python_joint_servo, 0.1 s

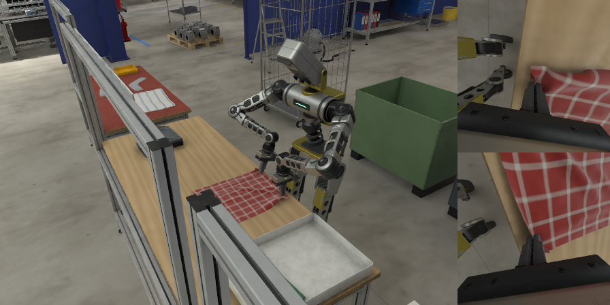R joints 54 42 -110 132 -160 85 19, 265 -139 825, 34 -4 -94, 93 -10 34, 2. L joints 63 30 -106 114 -125 75 -4, 295 79 814, 1 0 -100, 99 -11 1, 3. Torso joints 481. Base. Camera 1315 1222 1977, -45 -73 -51, -83 55 -6
right.servo_j([0.936, 0.740, -1.927, 2.310, -2.797, 1.488, 0.339])
right.gripper.move(0.002)
left.servo_j([1.105, 0.525, -1.849, 1.987, -2.175, 1.301, -0.073])
left.gripper.move(0.003)
torso.move(0.481)
base.move(0.000, 0.000, 0.000)

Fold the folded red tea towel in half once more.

right.servo_j([0.937, 0.740, -1.926, 2.309, -2.794, 1.488, 0.338])
right.gripper.move(0.003)
left.servo_j([1.102, 0.524, -1.850, 1.979, -2.176, 1.296, -0.077])
left.gripper.move(0.005)
